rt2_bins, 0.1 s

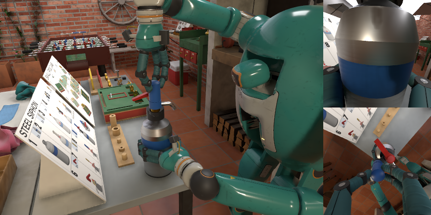R 472 38 313, 1 0 -100, -73 -69 -1, 20, tips 0 -19 145, 12 17 146, -12 19 146. L 466 -28 96, 30 -95 0, -95 -30 0, 73, tips 0 45 145, 12 -45 146, -12 -45 146. Base. Camera 592 561 501, -23 -87 -43, -96 28 -4

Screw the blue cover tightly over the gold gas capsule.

0 128 128 128 128 128 94 245 128 128 128 128 128 128 128 128 128 128 128 128 128 128 128 137 128 128 128 128 128 128 128 128 128 128 128 128
